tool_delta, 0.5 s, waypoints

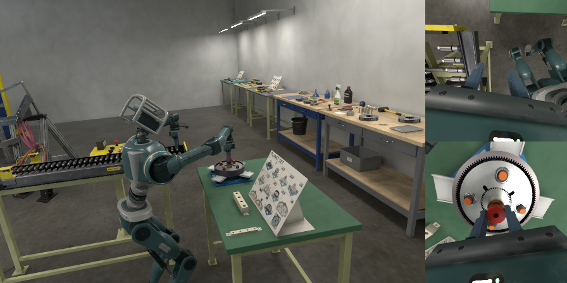R 58 687 1814, -1 100 1, 17 -1 98, 36. L -307 617 1985, 1 100 -1, -2 -1 -100, 50. Base. Camera 819, -2 29 96, 100 8 0

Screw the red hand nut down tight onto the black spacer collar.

R501500500501500623490 L500500500 B500500500
